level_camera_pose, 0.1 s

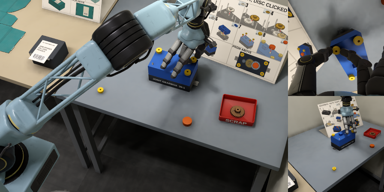R 119 1174 1045, 0 100 0, -79 0 -61, 19, tips 0 -21 176, 30 126 156, 0 21 176, -30 126 156. Base. Camera 1291, -5 80 59, 100 6 0
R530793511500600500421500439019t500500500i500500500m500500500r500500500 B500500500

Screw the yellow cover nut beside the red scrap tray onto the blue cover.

R529793511500600500403500475005t500510497m500493497r500499501
